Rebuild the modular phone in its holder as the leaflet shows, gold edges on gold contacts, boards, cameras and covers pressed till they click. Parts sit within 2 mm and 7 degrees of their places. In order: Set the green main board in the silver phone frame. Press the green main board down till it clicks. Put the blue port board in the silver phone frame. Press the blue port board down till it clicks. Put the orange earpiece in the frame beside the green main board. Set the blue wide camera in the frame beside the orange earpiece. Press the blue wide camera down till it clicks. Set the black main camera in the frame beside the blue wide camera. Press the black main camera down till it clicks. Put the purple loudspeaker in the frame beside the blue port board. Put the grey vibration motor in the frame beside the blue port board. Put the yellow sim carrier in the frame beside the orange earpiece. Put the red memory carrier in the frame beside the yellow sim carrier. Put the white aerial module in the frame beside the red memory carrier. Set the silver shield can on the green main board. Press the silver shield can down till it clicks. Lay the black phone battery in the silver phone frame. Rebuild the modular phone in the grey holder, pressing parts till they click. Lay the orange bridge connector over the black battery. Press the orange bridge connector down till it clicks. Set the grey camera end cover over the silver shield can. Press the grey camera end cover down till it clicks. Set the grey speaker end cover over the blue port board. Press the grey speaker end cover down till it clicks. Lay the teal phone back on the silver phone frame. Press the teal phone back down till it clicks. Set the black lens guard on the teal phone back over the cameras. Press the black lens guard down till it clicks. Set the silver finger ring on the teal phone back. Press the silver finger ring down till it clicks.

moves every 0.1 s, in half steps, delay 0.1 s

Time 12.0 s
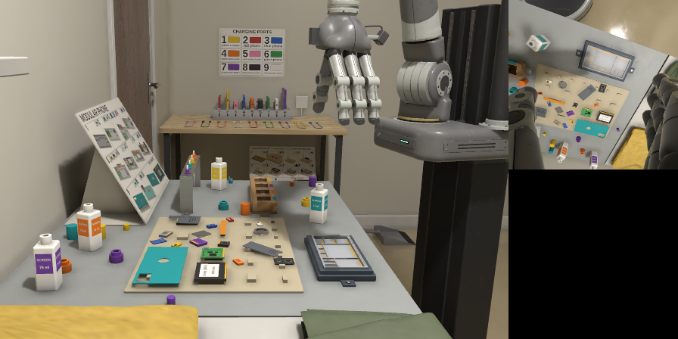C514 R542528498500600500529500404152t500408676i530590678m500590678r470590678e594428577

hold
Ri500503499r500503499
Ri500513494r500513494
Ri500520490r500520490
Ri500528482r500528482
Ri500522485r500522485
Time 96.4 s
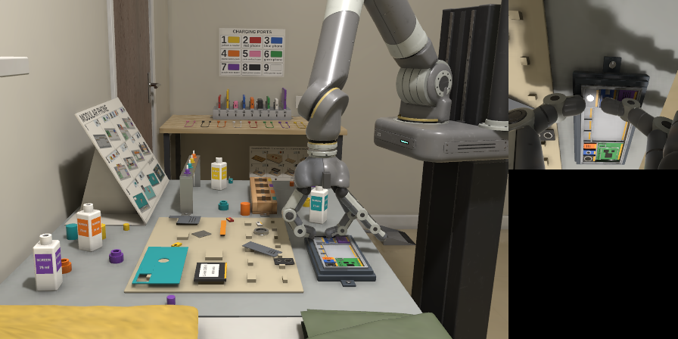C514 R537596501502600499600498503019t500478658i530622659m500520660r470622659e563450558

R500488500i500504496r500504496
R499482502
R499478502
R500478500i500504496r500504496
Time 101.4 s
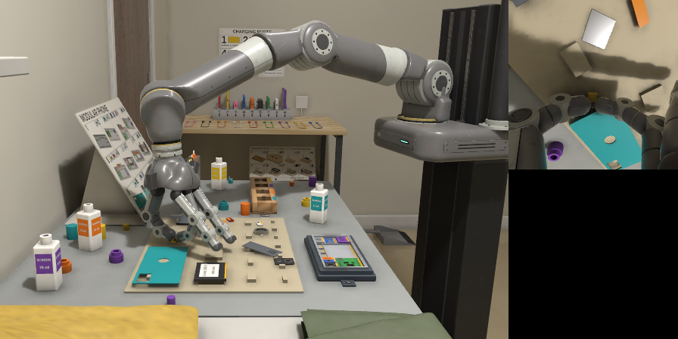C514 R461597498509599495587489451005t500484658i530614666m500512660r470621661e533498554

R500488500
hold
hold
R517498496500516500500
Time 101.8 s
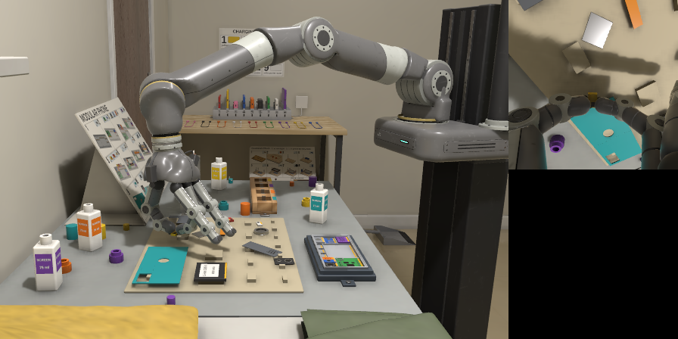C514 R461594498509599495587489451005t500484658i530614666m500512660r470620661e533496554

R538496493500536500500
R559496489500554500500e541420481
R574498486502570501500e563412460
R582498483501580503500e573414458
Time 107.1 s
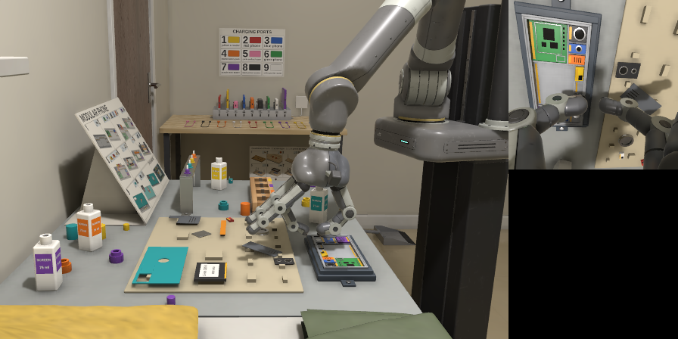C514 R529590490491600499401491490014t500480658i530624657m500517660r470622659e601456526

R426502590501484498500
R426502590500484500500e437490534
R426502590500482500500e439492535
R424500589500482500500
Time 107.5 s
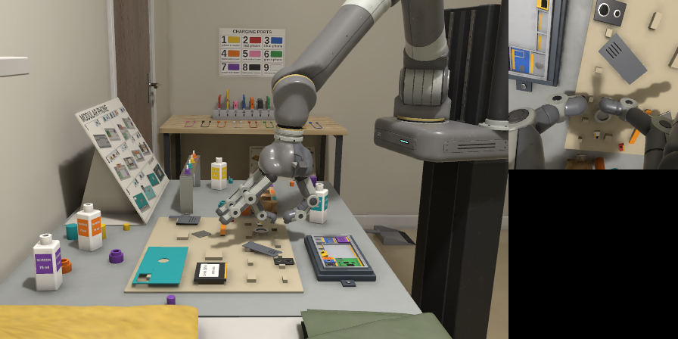C514 R511590512492600498403492475014t500480658i530624657m500517660r470622659e584453536

R424502589500484500500
R428504586500484500500
R432504582500484500500
R443506571500488500500
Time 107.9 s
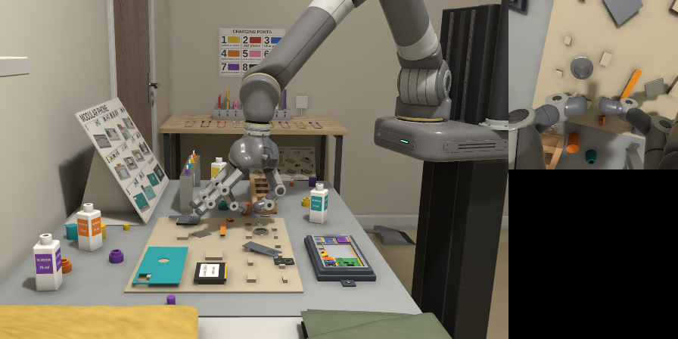C514 R496591531493600497408492463014t500480658i530624657m500517660r470622659e570453546

R453506558500490500500
R465508539499492502500
R477508527
R489506515502498501500
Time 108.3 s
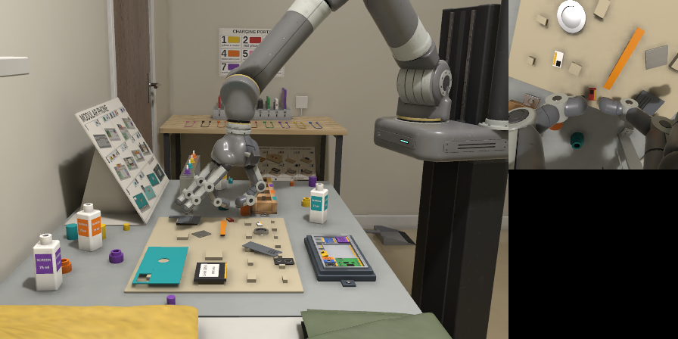C514 R488593541493600496410492457014t500480658i530624657m500517660r470622659e562454551

hold
R500500500500500500500
hold
R500502500
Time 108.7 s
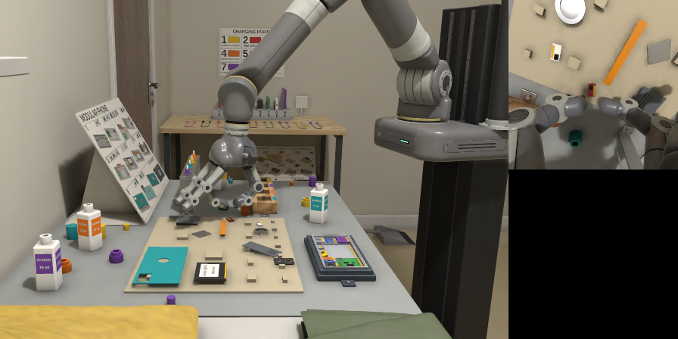C514 R487593541493600497410492457014t500480658i530624657m500517660r470622659e562455551

R501514498
R499526497
R498530499
R500524500
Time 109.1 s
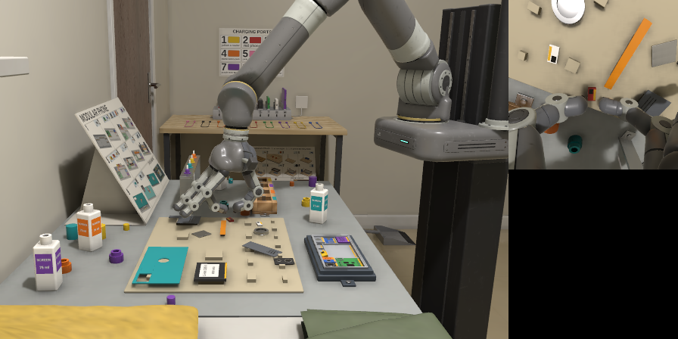C514 R487598541493600497410493457014t500480658i530624657m500517660r470622659e559457550

R502516501
R500510500e499506493
R500506500
R500504500
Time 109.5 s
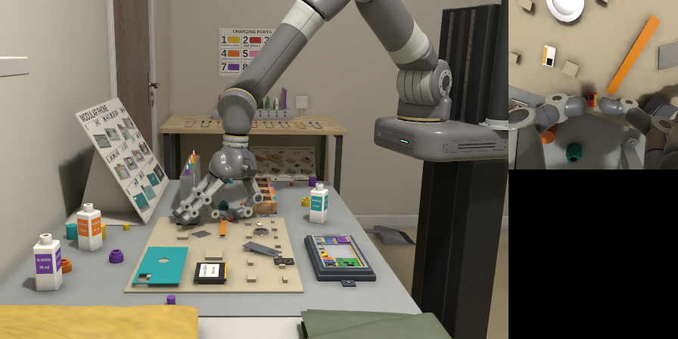C514 R487600541493600497410492457014t500480658i530624657m500517660r470622659e559459549

hold
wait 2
Rt500505500m500495500
hold
Rt500505500m500495500
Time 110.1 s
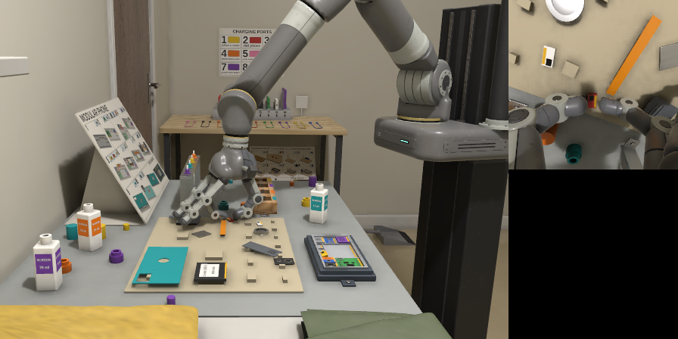C514 R487601541493600497410492457010t500482658i530624657m500515660r470622659e558459549

Rt500504500m500495500
Rt500503500m500495500
Rt500499499m500498498r500502498
R502500501i500498502r500500499
R502496501r500499500
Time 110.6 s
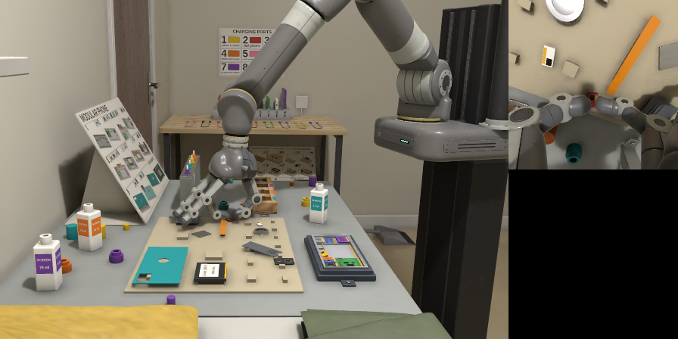C514 R487600541493600497410492457004t500485659i530624657m500512661r470622659e558459549

R500490500i500497502m500499499
R500484500t500501500m500499500
R500478500i500499501
R500472500i500497502r500505496
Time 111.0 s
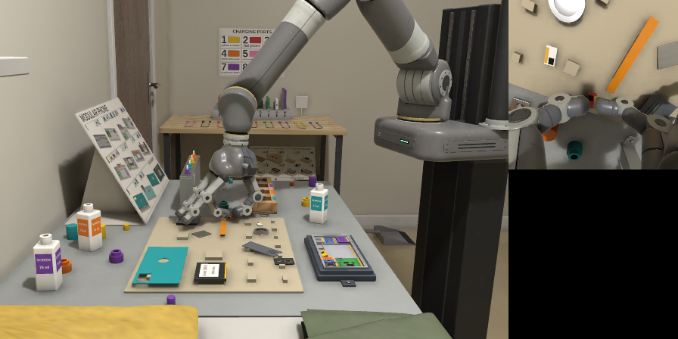C514 R487598541493600497410492457005t500484658i530621660m500512660r470616664e560457550

R498476499
R500488500i500498502
Ri500500501
hold
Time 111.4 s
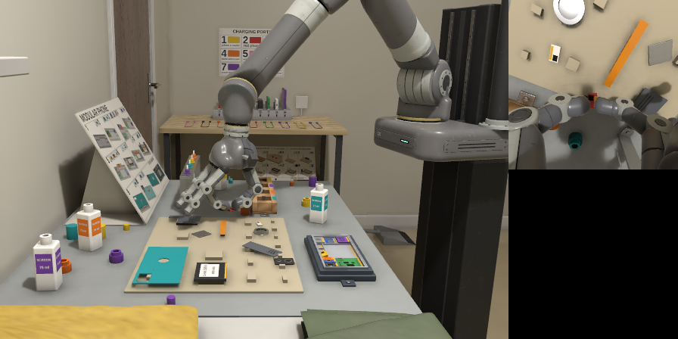C514 R487594541493600497410492457005t500484658i530618662m500512660r470619662e561455551

Ri500500499
R505498493500490500500t500501499i500501499
R516496483500474500500i500500499
R531496468500452500500i500499501
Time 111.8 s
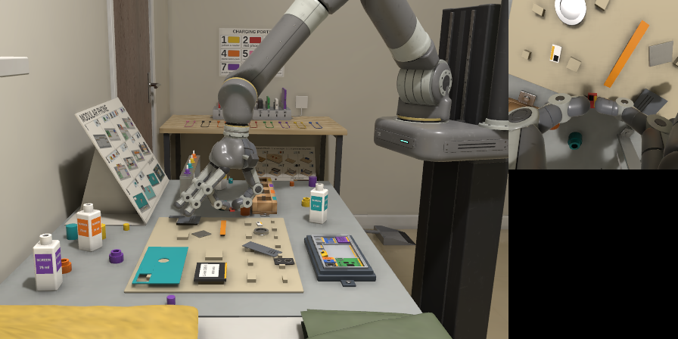C514 R488594541493600496411492454005t500484658i530618662m500512660r470620661e562455551

R548498451500428500500i500499501
R557498440500410500500
R561498435500404500500
R562500433501402498500e508492506
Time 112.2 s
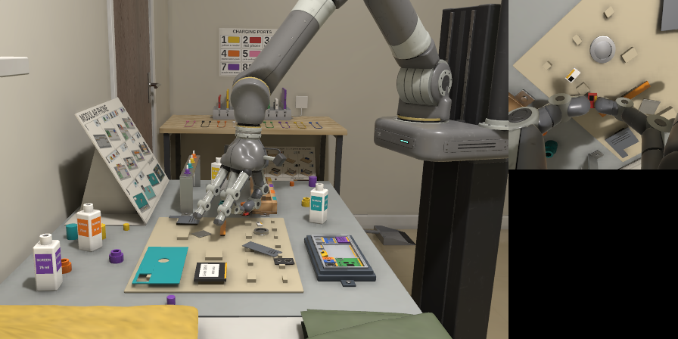C514 R499593529496600493454492412005t500484658i530618662m500512660r470620661e564450555

R562500433501400498500e506496501
R563500431500400500500e503498499
R564500434500402500500e501500498
R564500434501402498500e501504494
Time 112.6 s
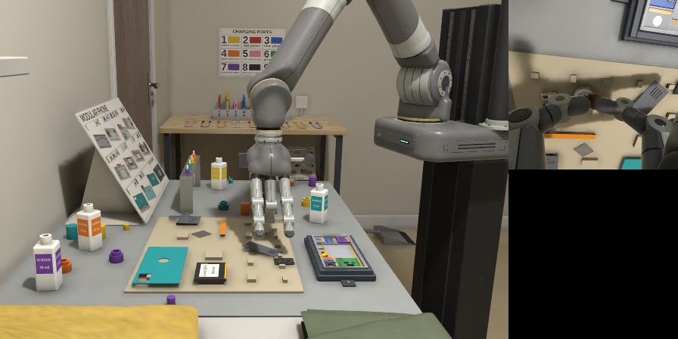C514 R512593514501600493528493404005t500484658i530618663m500512660r470620661e565450555

R563500431501402498500e500508489
R562500433501402498500e500510485
R561500435500404500500e501512483
R557500440498412499500e502512481
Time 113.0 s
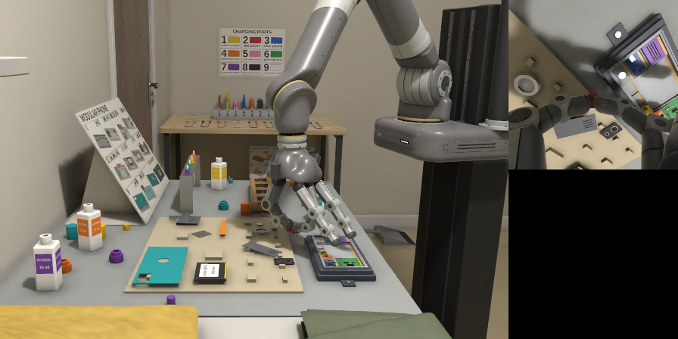C514 R524593501506600497581493442005t500484658i530618663m500512660r470620661e565451552

R547498448498426499500
R534502462500446500500
R523510477500468500500
R512510488500484500500
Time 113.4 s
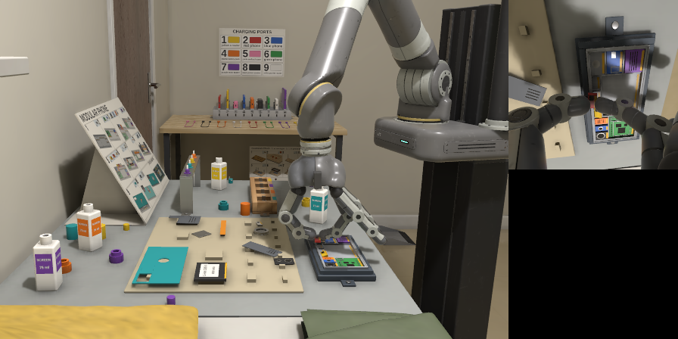C514 R535594489507600500600493495005t500484658i530618663m500512660r470620661e566454548

hold
R500500500
R500500500498500499500
hold
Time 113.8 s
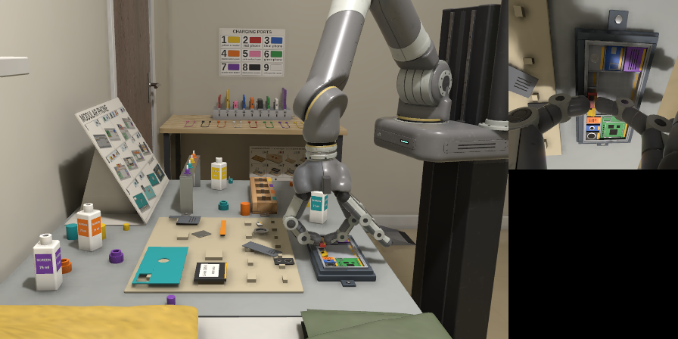C514 R536595488507600501600493503005t500484658i530618663m500512660r470620661e565455547

R499500502
R499502502
R500506500
R500508500
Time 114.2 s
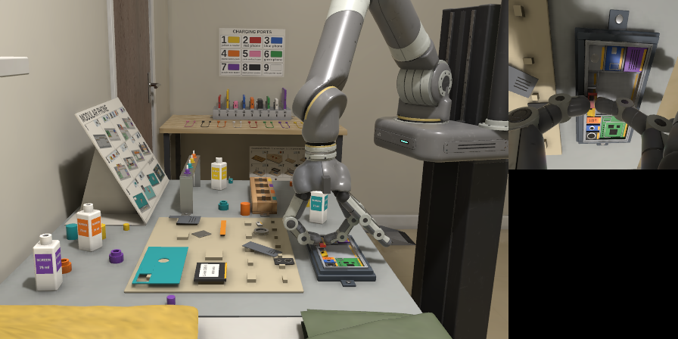C514 R536595488507600500600493503005t500484658i530618663m500512660r470620661e565455547

R500506500
hold
hold
hold
Rm500499500
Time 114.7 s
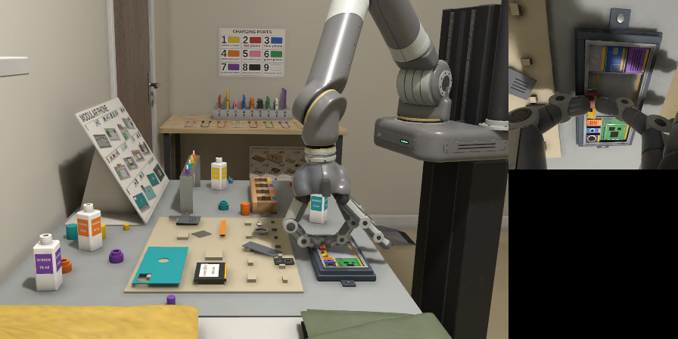C514 R536596488507600500600493503005t500484658i530618663m500512660r470620661e564456547

Rt500501500m500499500r500501500
Rt500498500m500502500r500501500
Rt500497500m500503500
Rt500496500m500504500
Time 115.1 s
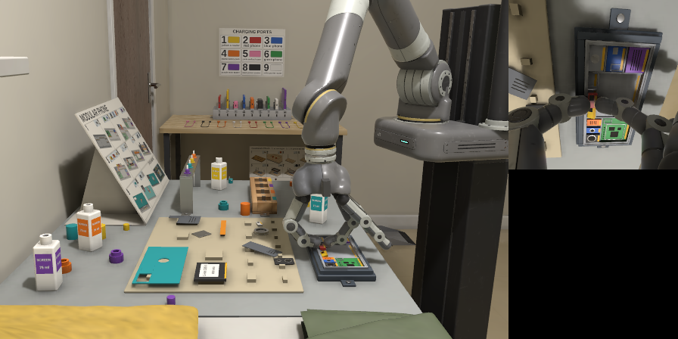C514 R536596488507600500600493503006t500483658i530618663m500513660r470621661e564456547

Rt500498500i500503497r500501499
Ri500505496m500502500r500503498
Ri500505495r500503497
Ri500504497r500503497
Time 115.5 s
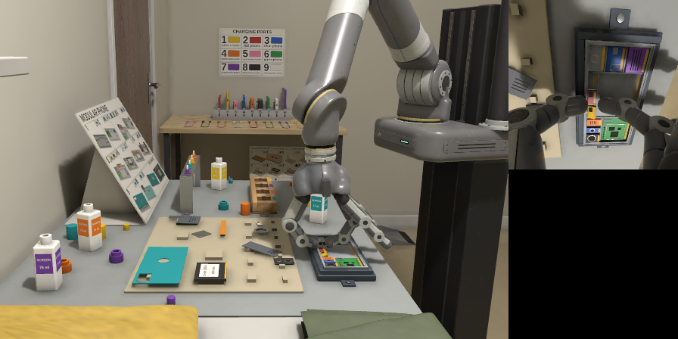C514 R536596488507600500600493503012t500481657i530622659m500516660r470622659e564456547

R500496500i500502498
R500490500
R499484502r500501499
R501480503i500503497
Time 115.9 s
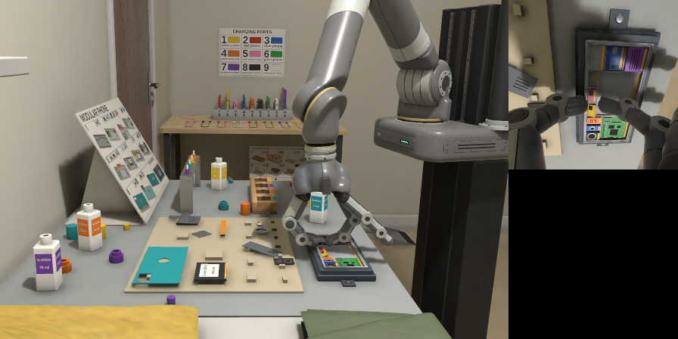C514 R536595488507600500600493503012t500481658i530622660m500516660r470624658e565455548

R502478501
R501482498
R500492500
hold
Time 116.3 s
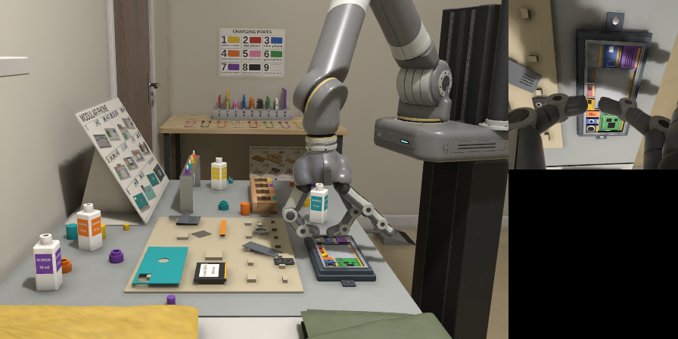C514 R536591488507600500600493503012t500481658i530622660m500516660r470624657e566453549

Ri500504496
hold
R494496508500506500500t500495500m500506499
R484490521500520500500
R469490546500540500500m500505500
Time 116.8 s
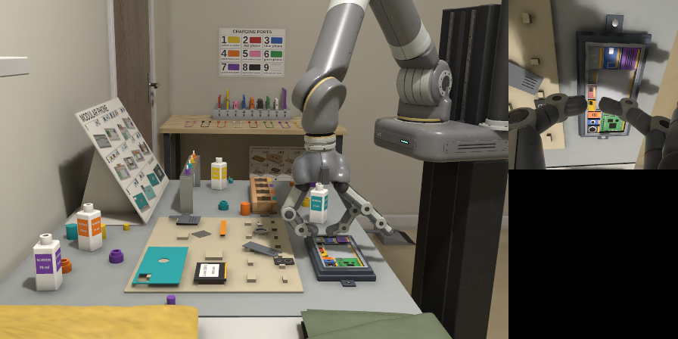C514 R535590490507600500600493496019t500478658i530622659m500520660r470624657e566452551

R451496572501562503500
R436502592501580503500
R430502600501588503500
R429502602503588503500e499486523
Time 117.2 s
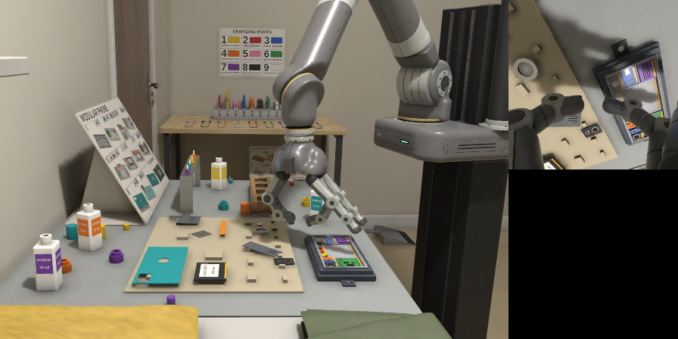C514 R522590509504600497582495443023t500476657i530622659m500522660r470625657e566448558

R433504598503584503500e498492514
R439506589504578502500e493498512
R447508577502566501500e490504509
R459510559502550501500e489506504
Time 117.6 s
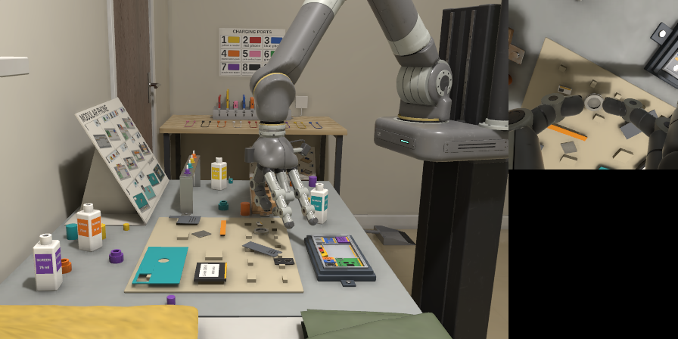C514 R510591526502600497541497409023t500476657i530622659m500522660r470625657e565447560

R474512539504534502500
R483510523504520502500
hold
hold
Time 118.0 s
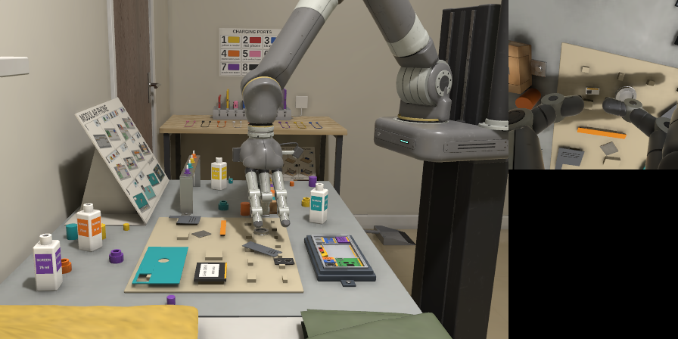C514 R505593534501600499518499402023t500476657i530622660m500522660r470625657e563448561

hold
hold
R501516498
R501530498
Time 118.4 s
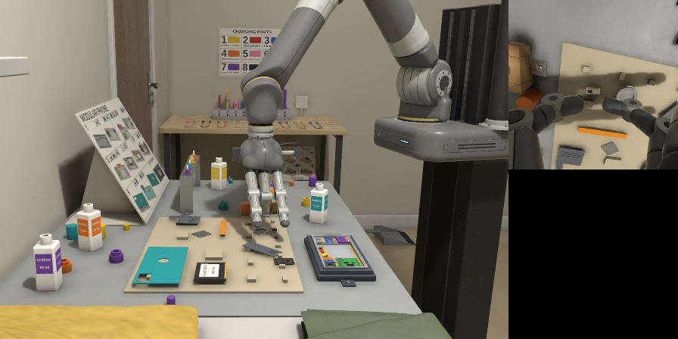C514 R505593534500600499519499402023t500476657i530622660m500522660r470625657e563448561

R501532498
R498524499
R500516500
R500510500
